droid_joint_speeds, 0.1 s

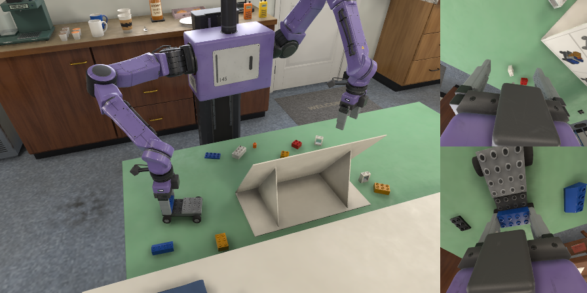R joints 110 69 52 97 -62 -82 -20, 492 -399 50, 0 0 -100, 93 -37 0, 63. L joints 158 14 -5 115 -4 -49 39, 449 320 162, 0 0 -100, 39 -92 0, 94. Torso joints 654. Base. Camera 1169 -444 787, -75 26 -62, 35 94 -3

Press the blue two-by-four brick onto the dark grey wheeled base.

[0.00, -0.01, 0.00, -0.01, 0.02, -0.02, 0.01, 0.19, 0.00, 0.00, 0.00, 0.00, 0.00, 0.00, 0.00, 0.00, 0.000, 0.000, 0.000, 0.00]
